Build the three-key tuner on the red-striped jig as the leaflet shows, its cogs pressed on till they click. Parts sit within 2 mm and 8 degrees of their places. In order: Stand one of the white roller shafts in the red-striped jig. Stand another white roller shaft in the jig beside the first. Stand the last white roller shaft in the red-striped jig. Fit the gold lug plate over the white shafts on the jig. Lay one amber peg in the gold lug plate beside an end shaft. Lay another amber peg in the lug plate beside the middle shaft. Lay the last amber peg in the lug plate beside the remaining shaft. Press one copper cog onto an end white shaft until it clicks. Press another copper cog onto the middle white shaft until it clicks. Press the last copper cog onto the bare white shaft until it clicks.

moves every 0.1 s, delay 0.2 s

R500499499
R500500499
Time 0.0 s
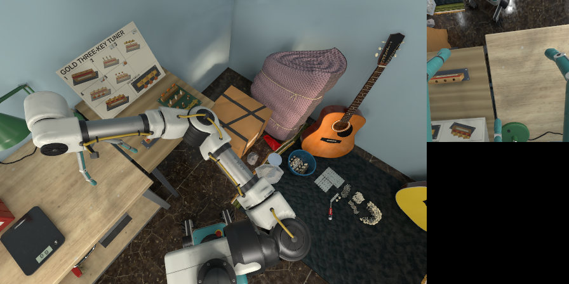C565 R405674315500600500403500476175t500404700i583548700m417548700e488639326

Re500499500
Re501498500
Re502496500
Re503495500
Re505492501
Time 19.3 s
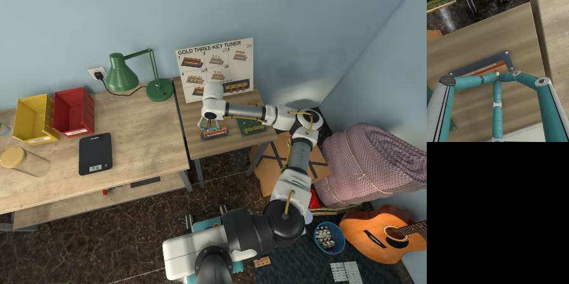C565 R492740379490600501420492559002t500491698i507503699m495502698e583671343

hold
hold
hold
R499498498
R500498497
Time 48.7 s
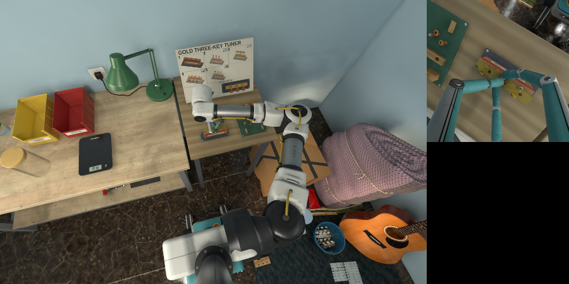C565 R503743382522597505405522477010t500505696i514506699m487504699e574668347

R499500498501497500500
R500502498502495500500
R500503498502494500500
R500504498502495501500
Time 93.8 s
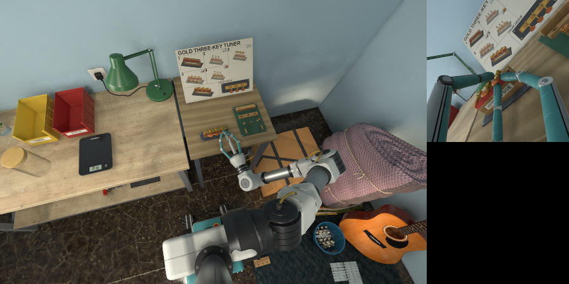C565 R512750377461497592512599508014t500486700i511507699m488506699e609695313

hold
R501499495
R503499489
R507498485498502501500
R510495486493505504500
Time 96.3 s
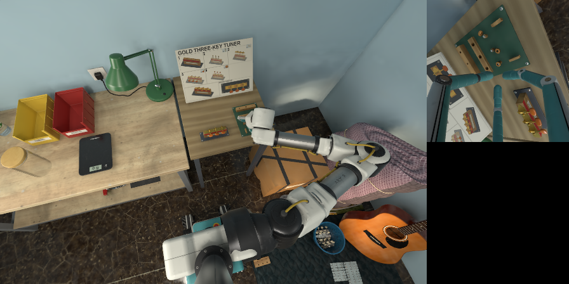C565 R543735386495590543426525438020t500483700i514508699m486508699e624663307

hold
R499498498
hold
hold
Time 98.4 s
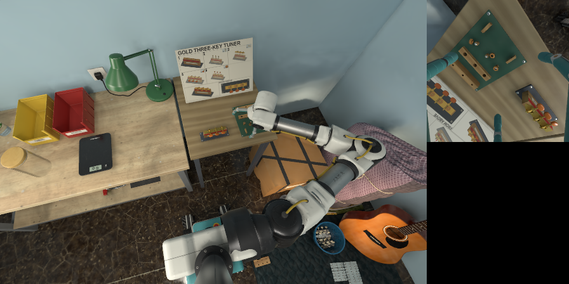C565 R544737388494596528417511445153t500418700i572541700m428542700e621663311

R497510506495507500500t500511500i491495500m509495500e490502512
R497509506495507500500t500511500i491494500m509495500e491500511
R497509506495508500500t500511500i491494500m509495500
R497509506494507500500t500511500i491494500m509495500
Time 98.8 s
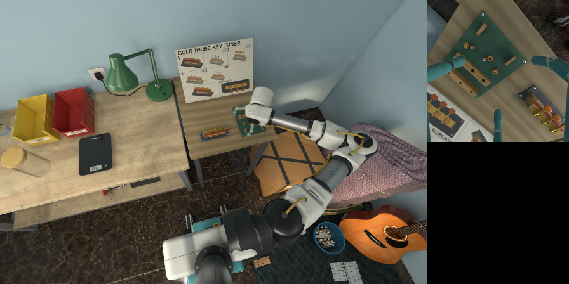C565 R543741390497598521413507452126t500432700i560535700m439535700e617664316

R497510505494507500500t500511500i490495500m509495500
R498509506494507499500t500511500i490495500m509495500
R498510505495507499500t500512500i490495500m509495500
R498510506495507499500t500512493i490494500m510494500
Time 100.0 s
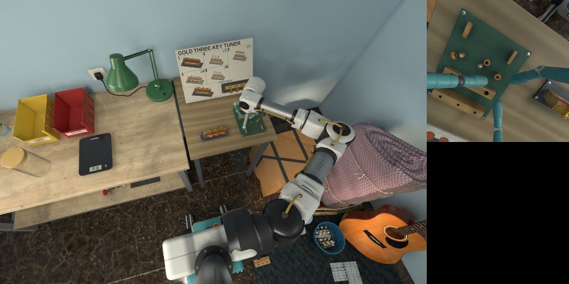C565 R542753396500600501403500475037t500478667i522513668m477513668e605668328

Ri496498500m505497500
Rt500502499i499499499m501499499
R499500499t500501500i499499500m502499500
R499506499t500502499i499499499m502499499
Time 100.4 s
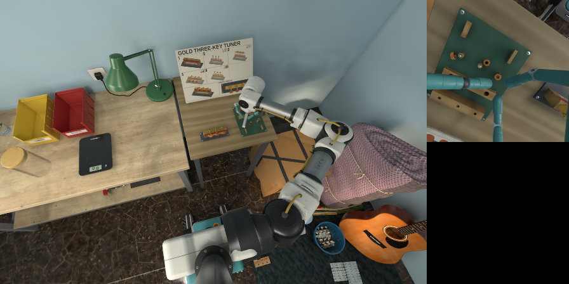C565 R542754396500600500403500476022t500484667i515509667m484509668e604669329

R499513498t500503499i496498499m504498499
R500518498500501499500t500501500i499500500m501500500
R499518498t500498501i500500501m500500501
R499516499i502501501
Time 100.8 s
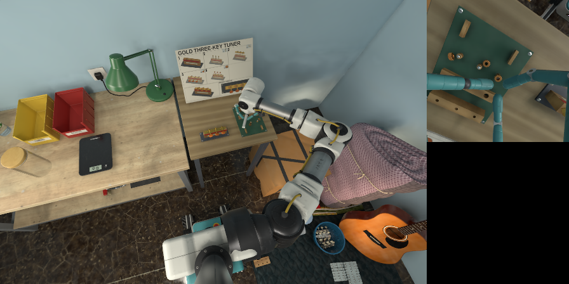C565 R542757396500600500403500476016t500486666i512507666m487508667e604670329

R499513499
R499510499
R500506499
hold
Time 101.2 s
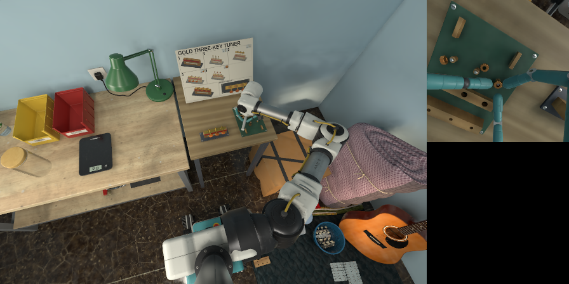C565 R542763396500600500403500477019t500484667i514508667m486508668e603672329

hold
hold
R499499498t500503500i498499500m503499500
Rt500505500i496498500m505497500
Rt500505500
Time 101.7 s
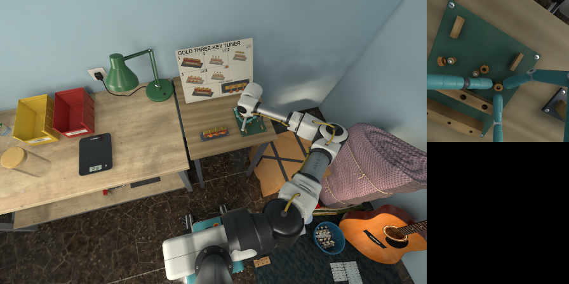C565 R542764396500600500403500477019t500484667i514508667m486508668e603673329

Rt500505500i496498500m504497500
Rt500505500i496497500m504497500
Rt500501500i500499500m501500500
Rt500503497i495497497m505497496
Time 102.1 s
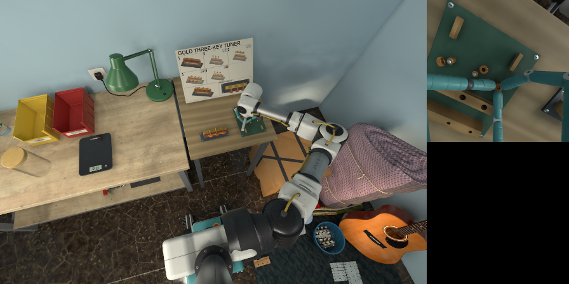C565 R542764396500600500403500477008t500490668i510506667m491505668e603673329

hold
R499498499t500504498i494497497m506497497
R500493499
R499486499t500504499i493497497m507497497
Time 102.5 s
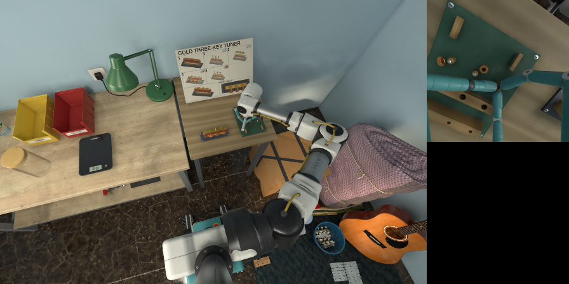C565 R542764396500600500403500477006t500492666i510505667m491504667e603673329

R499472499t500505498i493496496m508496496
R495462497t500506497i492496496m508496495e504485500
R481462493e499485504
R465469487t500507495i491495494m510495494
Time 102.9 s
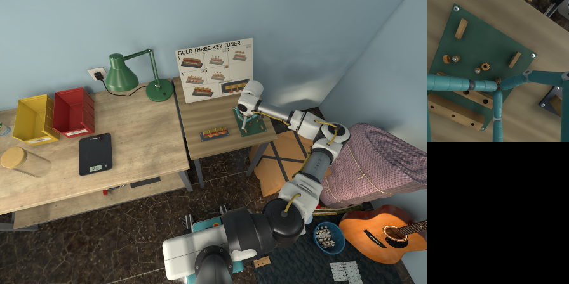C565 R542758396500600500403500477006t500492667i509505667m492504668e603672329

R450482482
R441491480t500508495i489494494m511494493
R438496478
R436498477t500509494i488493493m513493492
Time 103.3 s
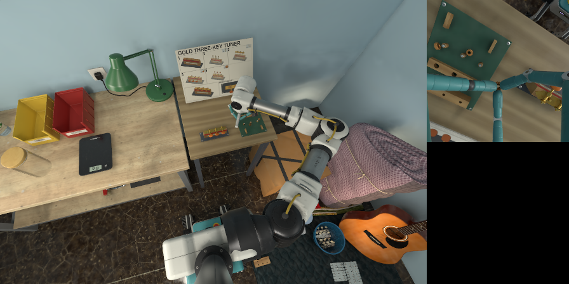C565 R530749392500600500403500477006t500492666i509505667m492504667e601668332

R437499477e466505519
R438499477500499501500t500511493i487492492m514492491e463505519
R443500479e466504516
R451501482
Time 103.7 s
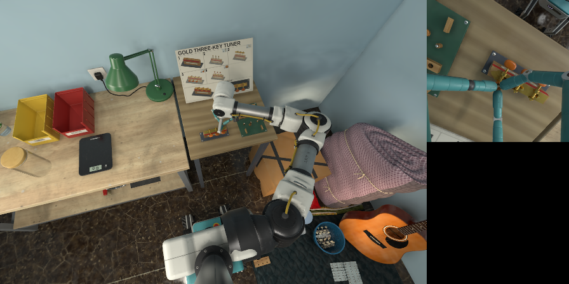C565 R508749384501600500403501477006t500492666i509505667m492504667e589671340

R467506488
R482510493
R493509496
hold
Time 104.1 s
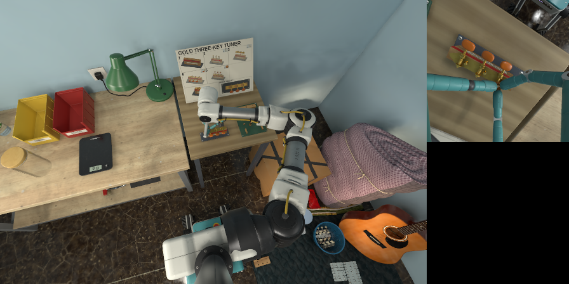C565 R493750379500600500403500476006t500492666i509505667m492504667e578672345

hold
hold
R500501499
R499502499
R499503499
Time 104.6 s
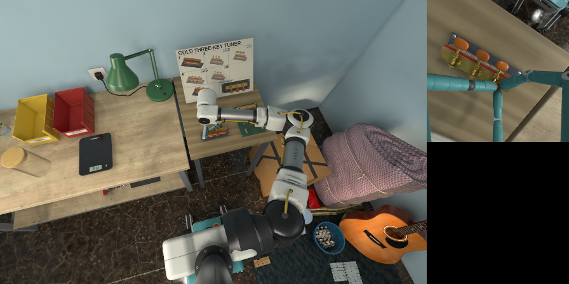C565 R492752379500600500403500476006t500492666i509505667m492504667e577674345

R499503499
R499503499
R499503499
hold
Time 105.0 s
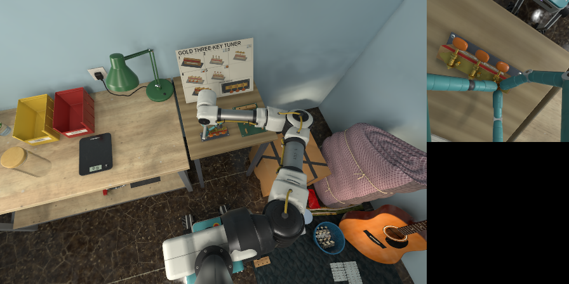C565 R492753379500600500403500476006t500492666i509505667m492504667e577674345

hold
hold
R499500499
R499502499
R500504499
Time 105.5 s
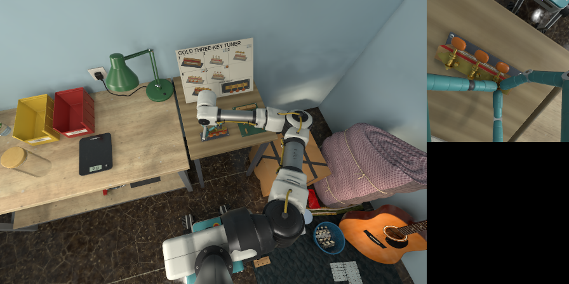C565 R491754379500600500403500476006t500492666i509505667m492504667e577675345

R500506498
R500509498
R500511498
hold
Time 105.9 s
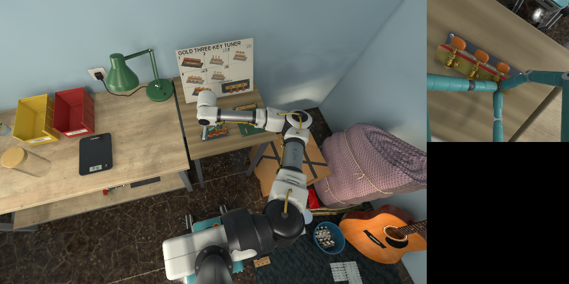C565 R491755380500600500403500476006t500492666i510505667m492505667e576675345

hold
R500507498
R500504498
R500501498
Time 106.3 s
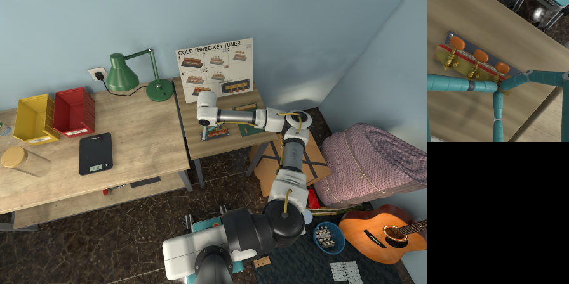C565 R491755380499600501403500476006t500492665i510505666m492505666e576676346

R500499498
hold
R500499498
hold
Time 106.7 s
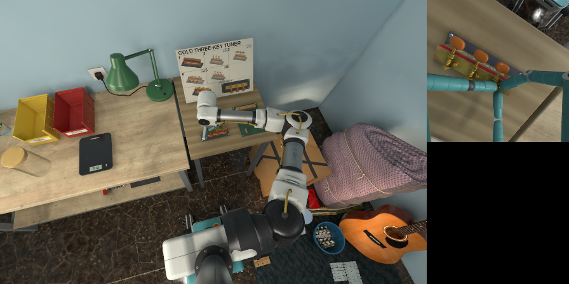C565 R491755380500600500403500476006t500492665i510505667m492505667e576675345

hold
hold
hold
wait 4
R499499499
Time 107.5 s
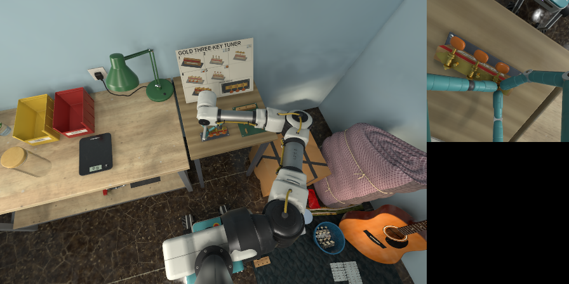C565 R492755379500600500403500476006t500492666i510505667m492505667e577675345

Rt500508496i489494494m510494494
Rt500503498i496498498m504498498
Rt500499500i500500501m500500501
Rt500498500i501501500m499501500
Rt500497500i502501500m498501500
Rt500497500i503502500m497502500
Rt500495500i503502500m496502500
Rt500495501
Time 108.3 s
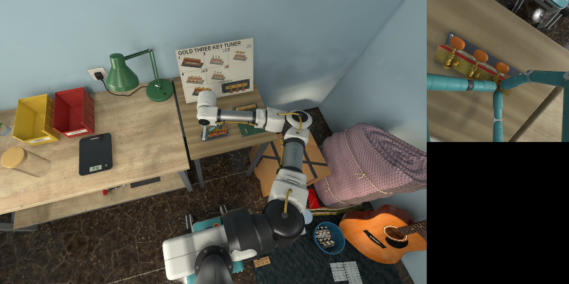C565 R491755379500600500403500476009t500490665i511506667m491506667e577675345

Rt500495501
hold
R499498499t500499501m499501500
R499490499
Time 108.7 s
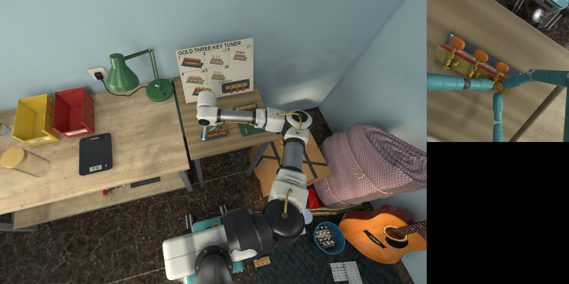C565 R492755379500600500403500476017t500485666i513507667m487507667e576675345

R502483499t500500501
R516481503t500500501
R533486507500499499500
R547495511500498500500
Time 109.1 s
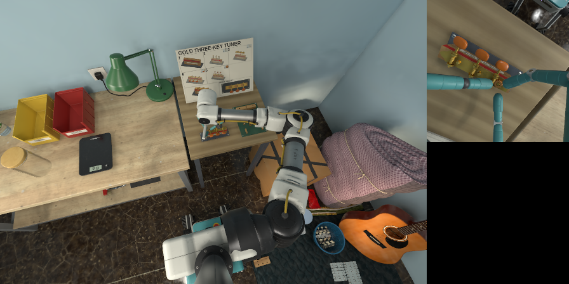C565 R492751379500600500403500476018t500484667i513508667m486508667e577674345

R553501514500498500500e538493483
R556505515500498500500e539494480
R557506515500498499500e536493480
R557507514500498499500
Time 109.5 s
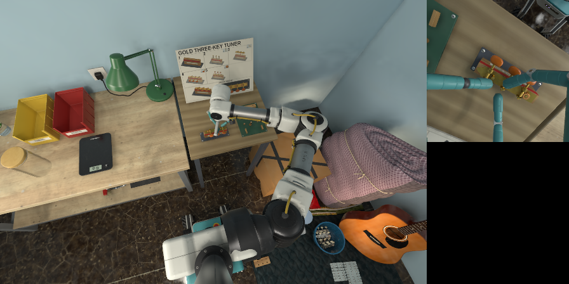C565 R508750383500600500403500474018t500484667i513508667m486508667e588671341

R557507514500497499500
R556507514
R555506515501498500500
R552505514501498500500
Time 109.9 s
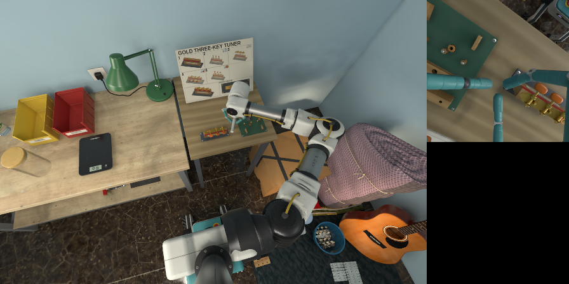C565 R528753389500600500404500471018t500484667i513508667m486508667e599669333

R546504512500498500500
R534503508
R523502505500499499500
hold
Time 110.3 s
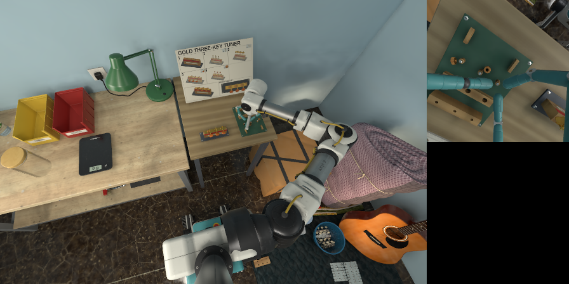C565 R546755394500600500405500469018t500484667i513508667m486508667e607669327

R504499500
hold
hold
hold
R499506499t500498500i502501500m498501500
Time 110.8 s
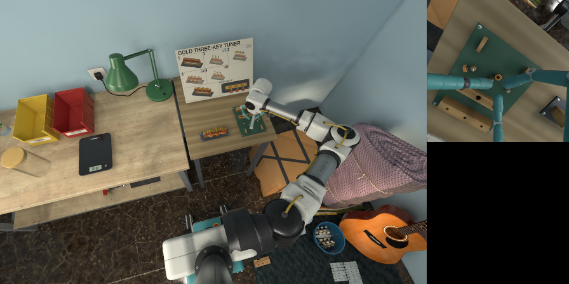C565 R551756395500600500405500468018t500484667i513508667m486508667e609668325

R499514499
R499519499
R499518499e498504501
R499516499
R499513499
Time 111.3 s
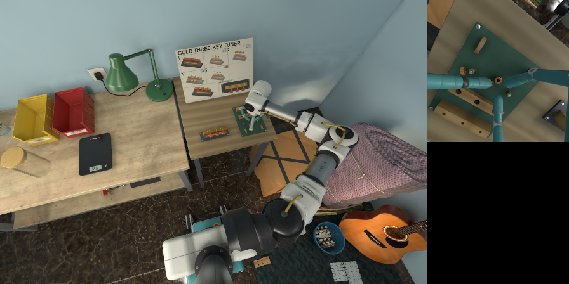C565 R551760395501600500405500468022t500482667i515509667m485509667e608670325

R499509499
R499506498
hold
hold
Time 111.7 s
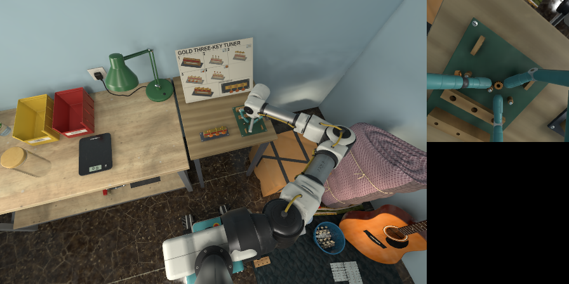C565 R550765395501600500405500468023t500482667i515509667m484509667e607671326

hold
R500499499t500503500i498499500m502498500
Rt500505500i496498500m504497500
Rt500505500
Rt500505500i496498500m504498500
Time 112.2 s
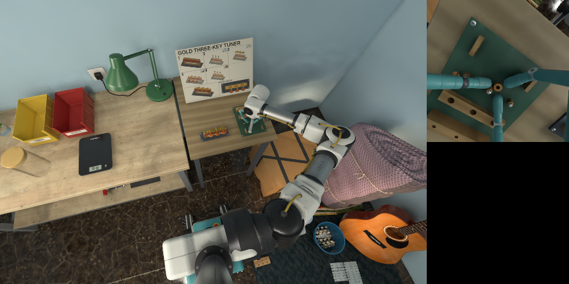C565 R550766395501600500405500468022t500483667i515508667m485509667e607671326

Rt500505500i496498500m504498500
Rt500505500i496498500m504498500
Rt500505500i496498500m504498500
Rt500502498i497498498m503499498
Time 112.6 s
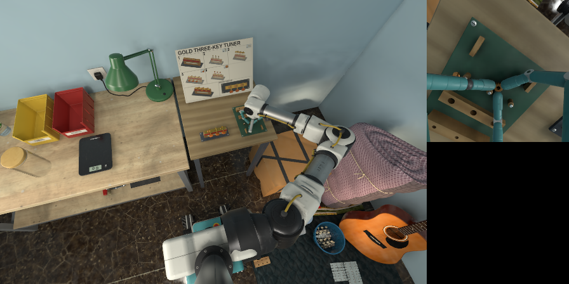C565 R551766395501600500405500468009t500490667i510506667m490506667e607671326

R499498499t500503497i495497496m505497496
R499494499i495497497
R499485499i495498497
R499471499t500504498i494498497m506497497
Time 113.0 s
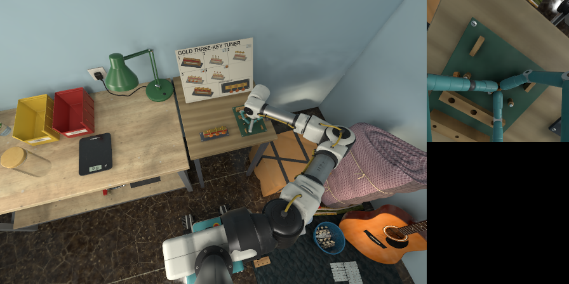C565 R551766395501600500405501468006t500493666i509505667m491505667e607671326

R497460498i494497497
R486457495t500505497i493497496m507496496
R472461491500501500500i492496496m508496496
R455475486500502500500
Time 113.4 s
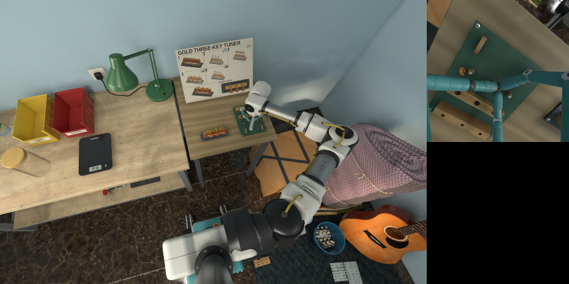C565 R550758395500600500405500468006t500493666i509505667m491505667e608669325

R443487483500503500500t500507496i491495495m509495495e479500518
R436496481500503500500i490495494m510495494e472504522
R434498480500503500500t500508495i489494493m511494493e469505523
R434498480500503500500e466507523
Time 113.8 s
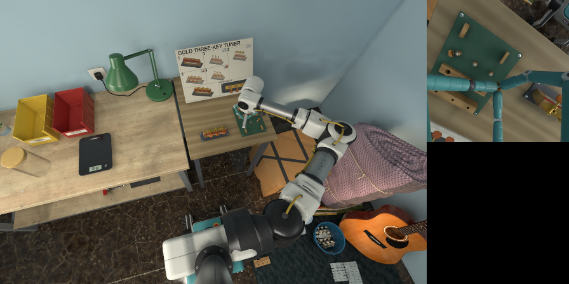C565 R537748392500600501405500470006t500493666i509505667m491505667e604667329

R435499480499503501500t500509494i488494492m512493492e464507522
R440500482499503501500
R448502484500503501500
R465506488
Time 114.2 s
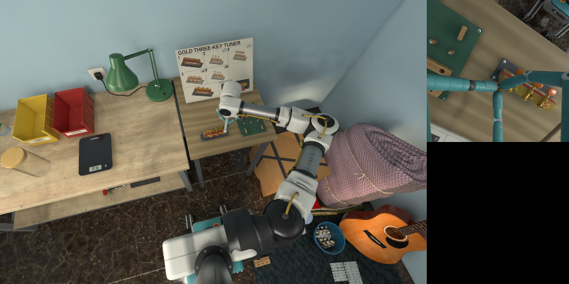C565 R514748385500600500403500474006t500493666i509505667m491505667e592669338

R481510493
R493509497
hold
hold
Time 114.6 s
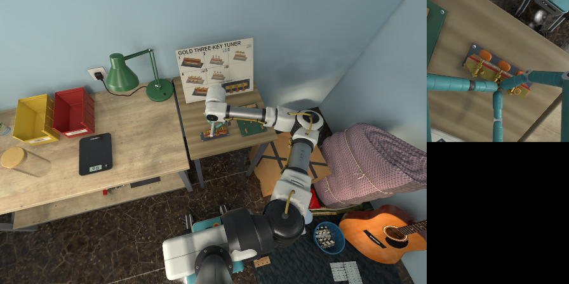C565 R501750381500600500403500476006t500493666i509505667m491505667e584672342

R499499498
hold
hold
R499500499
R500501498
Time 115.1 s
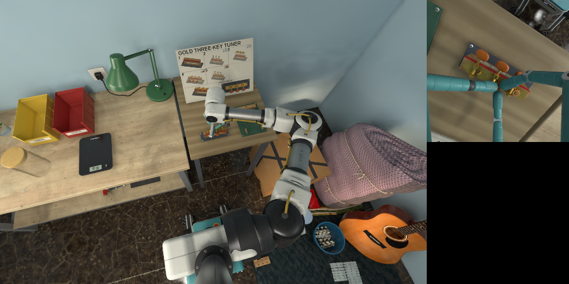C565 R500752381499600500403500476006t500493666i509505667m491505667e584673342

R500502498
R500503498
R499503499
R499502499
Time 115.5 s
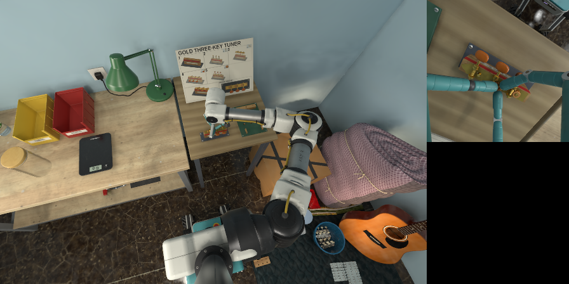C565 R500753381499600500403499476006t500493666i509505667m491505667e584673342

hold
hold
R499499499
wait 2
R499500499500500499500
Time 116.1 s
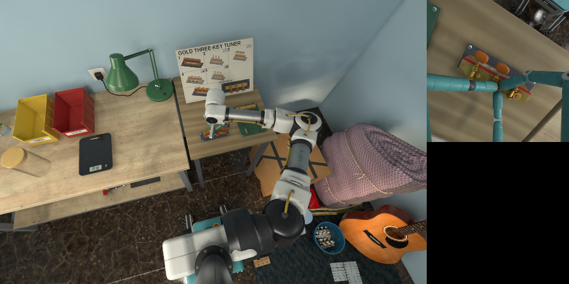C565 R500754381499600500403499476006t500493666i509505667m491505667e584674342

R499502498
R499504498
R500506498
R500508498
R500510498
